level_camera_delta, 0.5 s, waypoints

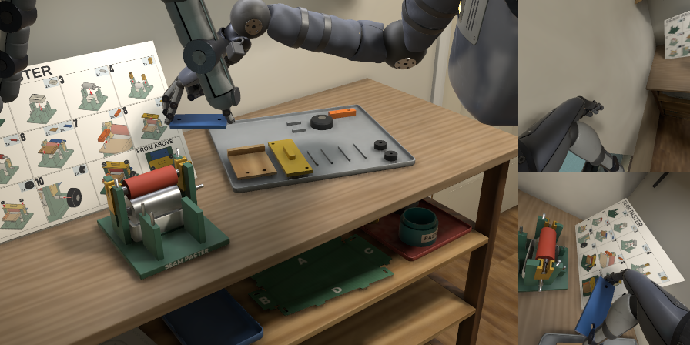R -134 470 1081, -2 100 5, -100 -2 6, 96, tips 15 -14 123, 23 108 123, 6 107 125, -10 42 56, -22 42 51. L -82 105 286, 0 100 0, 99 0 -12, 96, tips 15 12 123, 21 -106 124, 4 -106 125, -13 -107 122, -28 -104 102. Base. Camera 619, -2 48 88, 100 4 0

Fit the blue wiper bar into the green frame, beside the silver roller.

R440491428499457500496t499522504i500491503m500489501r500500500l500500500 B500500500
